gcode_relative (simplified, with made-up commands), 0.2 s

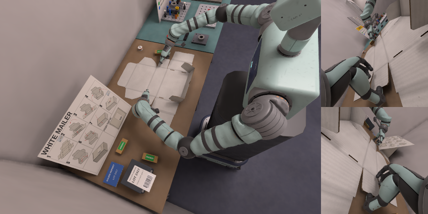R 566 -190 11, 16 15 -98, 31 93 19, 31, tips 12 9 91, 13 68 92, 5 37 62. L 564 119 20, 17 -18 -97, -32 92 -23, 31, tips 12 -9 91, 13 -68 92, 5 -36 63. Base. Camera 228 515 896, 25 -38 -89, -93 -34 -12

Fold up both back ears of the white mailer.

T1 G91 G1 X0.0 Y0.3 Z3.0 A0.7 B0.0 C0.0 S27.9
T1 M100 (thumb) 0.8 1.0 -0.3
T2 G91 G1 X0.4 Y-0.8 Z1.6 A-0.3 B0.0 C0.0 S28.1
T2 M100 (thumb) 1.2 -1.2 -0.8
